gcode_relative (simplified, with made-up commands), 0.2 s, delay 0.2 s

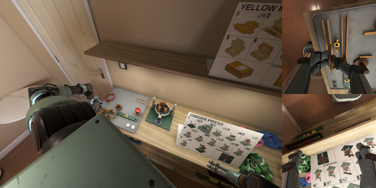R 420 -269 1036, 25 0 -97, 0 100 0, 126, tips 0 -75 146, 12 74 147, -12 74 147. L 220 660 964, -2 -21 -98, 99 16 -5, 0, tips 0 10 145, 12 -7 146, -12 -8 146. Base. Head 41 48. Camera 111 54 1705, 50 44 -74, 66 -75 0

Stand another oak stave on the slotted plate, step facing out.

T2 G91 G1 X6.9 Y-9.0 Z4.8 A-0.1 B0.0 C-8.2 S0.0
